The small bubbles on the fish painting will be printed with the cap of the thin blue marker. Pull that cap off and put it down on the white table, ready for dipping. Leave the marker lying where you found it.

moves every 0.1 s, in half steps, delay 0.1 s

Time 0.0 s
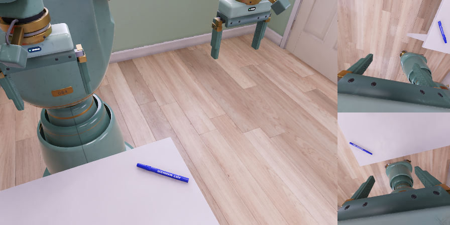C544 R448578342501600500408501461110e381530316 L544582394501600500408501461110e535511464

hold
R500504500 L500504500e496496496
R500518500e500498498 L500518500e489494489
R500536498e499504494 L500534498e486502485
R500546498502500500500e501518490 L500546498502500500500e488512483
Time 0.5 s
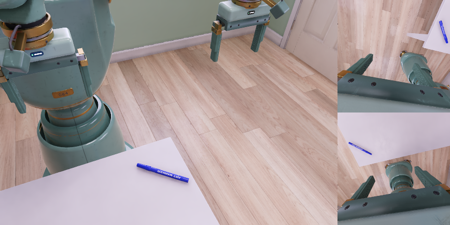C544 R449581342501600500408501461110e381530316 L544585393501600500408501460110e534510463

R500552498e503528488 L500552500e490520483
R500548498e505530487 L500548500e491524489
R498540502e507530487 L500540500e489526493
R498538502e507532487 L498538500e489528493
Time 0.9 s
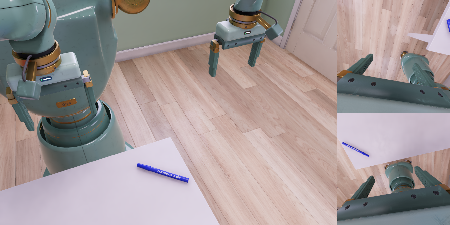C544 R449592342501600501408501461110e382536313 L544596393501600501408501461110e532514459

R498540500e507534485 L498540502e489528493
R500540500e507532487 L500538502e487526493
R498534502e507528487 L500534502e485526495
R496524504498500500500e507524489 L498526502498500500500e478524498
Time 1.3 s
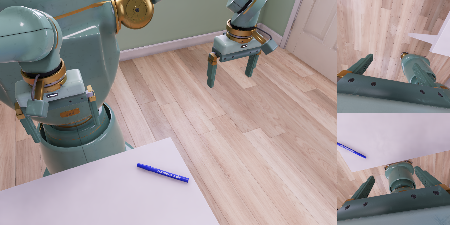C544 R449600342501600501408501461110e383543310 L544604393501600501408501461110e530520458

Re504510496 Le480510500
L498500504
hold
hold
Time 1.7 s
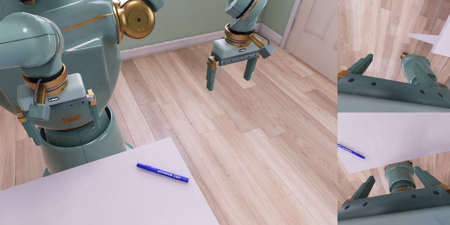C544 R448602342501600500408501461110e384545309 L544606394501600500408501461110e526523458

hold
R514506501498492498490 L488504479502492502490e520508482
R530510503498482496480 L473506456505482506480e534508458
R546516501498474496500 L463510437507474507500e541510433
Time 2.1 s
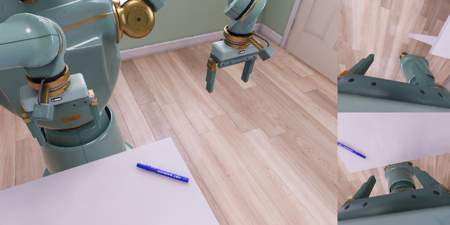C544 R450603343502600499410501457091e385545309 L542607391500600501410500457091e528523456

R554520501496470496490 L456514424509470509490e538508416
R558524500495468494500 L452516418507468509500e532508404
R556526500495468494490 L452520418507468509490e533516406
R555528503495468494500 L450522419507468509500e531526408
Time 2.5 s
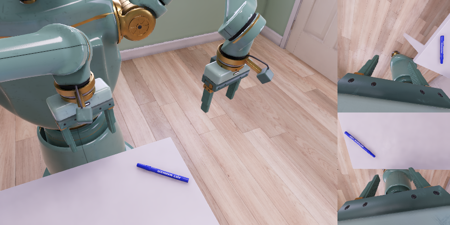C544 R461607342504600498419502441080e394547312 L534610376494600506420499440080e535524439

R555532503493466493490 L450524419507466511490e527534411
R552536501495466492500 L452526418507466511500e521538413
R550536501495466494490 L452528418507466509490e517544414
R546540501495468494500 L452534420507468509500e514550416
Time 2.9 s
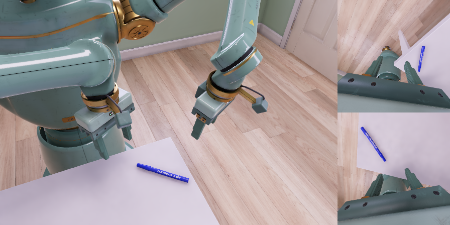C544 R473614343509599495437502423060e403551315 L523615359485598510437498423060e541530418

R544542502495468492490 L454536422505468510490e508550423
R538542502495470492500 L458536428505468510500e505552431
R532536503495474494500 L463534437505472508500e504554441
R524528502496480496500 L473530454503480506500e504544461
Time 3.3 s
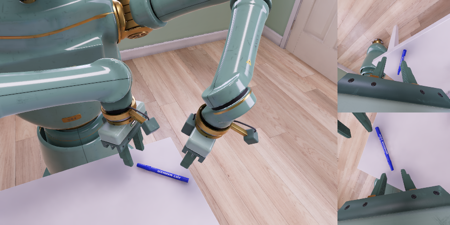C544 R483624343514599495459501409040e410557317 L513624340475596511459500409040e542541401

R516518502498486496500 L481520470500486504500e503534474
R506508501500492498500 L488510485500492504500
hold
L500500500
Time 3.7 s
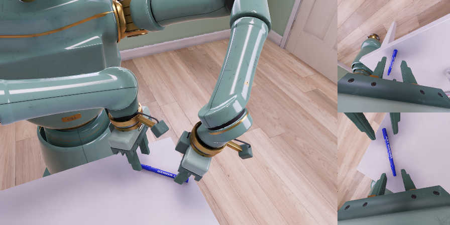C544 R486628343516599495467500405040e412560318 L509627335471595511467501405040e543548394

hold
hold
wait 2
L498498502
R498498502
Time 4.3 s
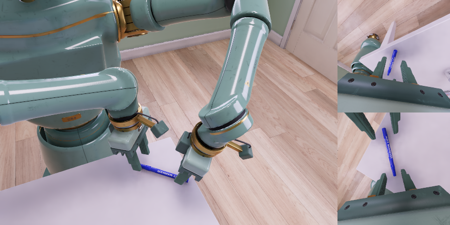C544 R486628343516599495467500405040e412560318 L509627335471595510467500405040e543548394

hold
hold
hold
R500510500 L498510502e506512499
R500520500498502500500 L498522502e510528501
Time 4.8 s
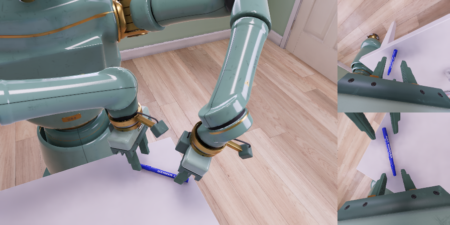C544 R486628343516599495467500405040e412560318 L509627335471595510467500405040e543548394

R502526500 L498528502e510530499
R502522502500500500493 L498524502498502498493
R498516502 L498516502
R498512500500500498486 L498512502500500500486
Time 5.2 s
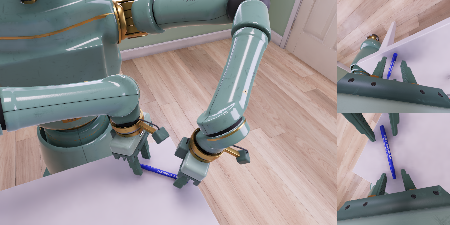C544 R486632343516599494466500406040e413563318 L509632335471595510467500405040e544553394

R500506500 L500508500
R500502502
hold
hold
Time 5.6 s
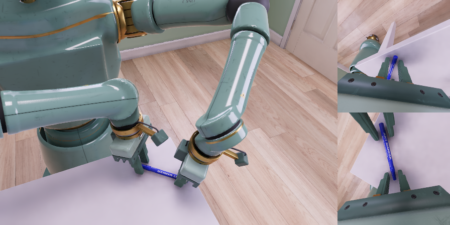C544 R486634343517598494467500406024e413564318 L509634335471595510467500406024e544554394

R498500500500500500476 L500500502500500500476
hold
hold
hold
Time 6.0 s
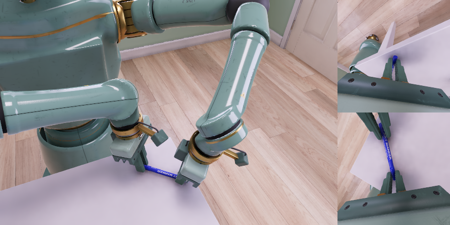C544 R486635343517598494467500406010e413564318 L509634335471595510467500405009e544554394

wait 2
R496498502
R490498503
R484498506 L500500500
R477500508
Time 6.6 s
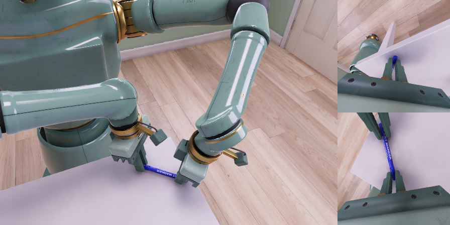C544 R485635343517598494467500406010e412564317 L509634335471595510467500405009e544554394

R473498509
R467496509
R460488504
R459484494
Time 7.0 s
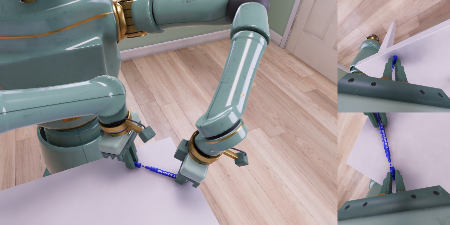C544 R480634345517598494467500406010e409562315 L509634335471595510467500406009e544554394

R466488485
R478496482500500502500
R488508485
R493514491
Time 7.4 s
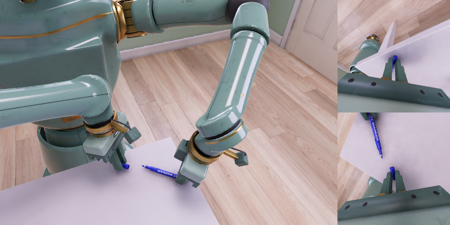C544 R473632342517598494467500406010e403560312 L509634335471595510467500406009e544554394

R498512496
R500506500
R500502500
hold
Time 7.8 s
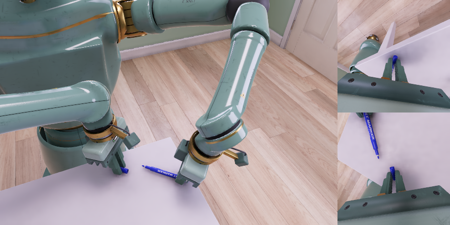C544 R472635341517598494467500406010e402561311 L509635335471595510467500406009e544554394

hold
hold
R500500500500500500521 L500500502500500500522
hold
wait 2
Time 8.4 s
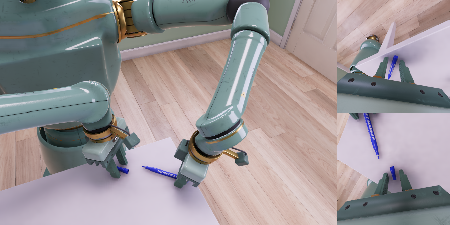C544 R472635341517598494467500406031e402562311 L509635335471595510467500406031e544554394

R500498502500500500504 L498500500500500500504
R500488502 L498490500
R498476500500500500507 L500478500500500500507
R492456503 L504456498e503494510
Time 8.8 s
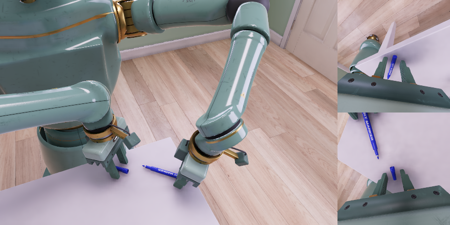C544 R472634341516598494467500406035e402561311 L509634335471595510467500406035e544553394

R486438505500500500508 L510438497500500500509e503490514
R481424508 L518424494e501480514
R477418510500500500507 L521416492500500500506e497482514
R477426508 L523426492e499488508
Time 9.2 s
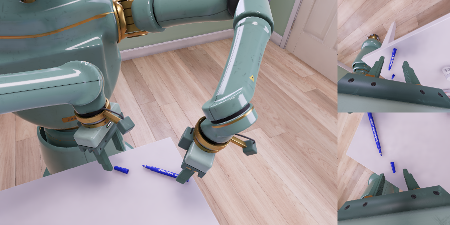C544 R470621342517598494467500406050e398553311 L511622334471595510467500406051e545550397

R479440508500500502503 L521440492500500500504e496486504
R484462506 L516460494
R490480505 L508478499
R496490502 L504492500
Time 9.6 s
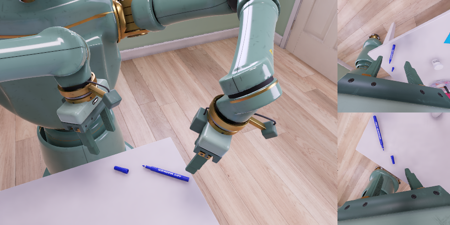C544 R465609343517598494467500406060e394546312 L516609333471595510467499406061e544547398

hold
hold
hold
hold
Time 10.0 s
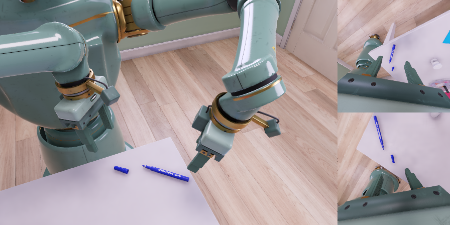C544 R465607344516599494467500406060e393545312 L516608332471595510467500406061e544547398

hold
hold
hold
hold
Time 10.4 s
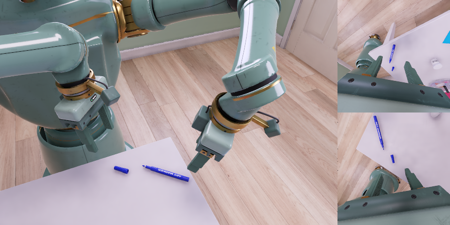C544 R465608344516599494467500406060e393545312 L516608332471595510467500406061e544547398

hold
hold
hold
hold
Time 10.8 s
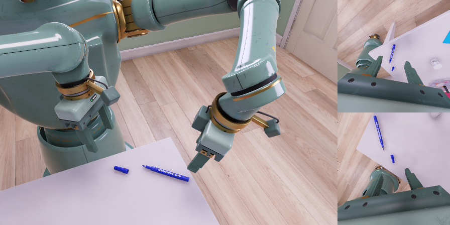C544 R465608344516599494467500406060e393545312 L516608332471595510467500406061e544547398

done
